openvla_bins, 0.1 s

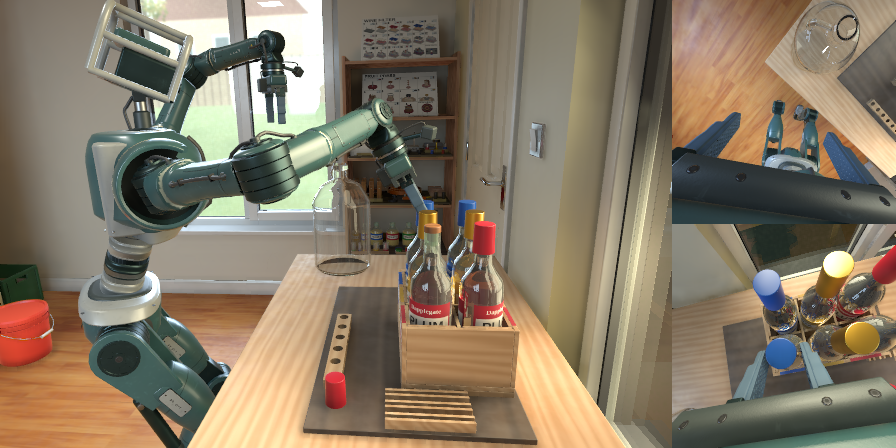R 175 -31 925, 50 85 18, -11 27 -96, 42. L -174 -305 1321, 3 96 26, 38 23 -89, 110. Base. Camera 509, -3 -96 -26

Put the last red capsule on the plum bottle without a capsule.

128 126 127 128 128 128 112 128 128 128 128 128 128 255 128 128 128
